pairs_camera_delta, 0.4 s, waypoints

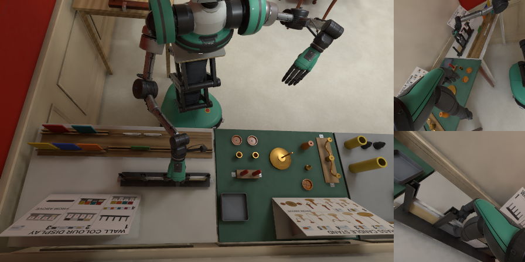R -81 215 981, -13 41 90, -2 91 -42, 8, tips 15 34 124, 24 57 125, 7 57 125, -10 43 56, -21 42 50. L 435 -269 981, -11 35 93, 63 -70 34, 90, tips 15 6 125, 21 -99 125, 4 -99 125, -12 -100 122, -28 -100 105. Base. Camera 1083, 10 -35 -93

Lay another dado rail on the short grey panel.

R: position x=-1 y=+5 z=+11 rotation rx=-0.1 ry=+0.1 rz=+0.0 grip=-8 thumb thumb_x=+1 thumb_y=+15 thumb_z=-5 index index_x=-2 index_y=-8 index_z=-3 middle middle_x=-1 middle_y=-8 middle_z=-4 ring ring_x=+0 ring_y=+0 ring_z=+0 little little_x=+0 little_y=+0 little_z=+0 | L: position x=+0 y=+0 z=+0 grip=+1 thumb thumb_x=+0 thumb_y=+0 thumb_z=+0 index index_x=+0 index_y=+0 index_z=+0 middle middle_x=+0 middle_y=+0 middle_z=+0 ring ring_x=+0 ring_y=+0 ring_z=+0 little little_x=+0 little_y=+0 little_z=+0 | base forward=+0 left=+0 turn_left=+0.0
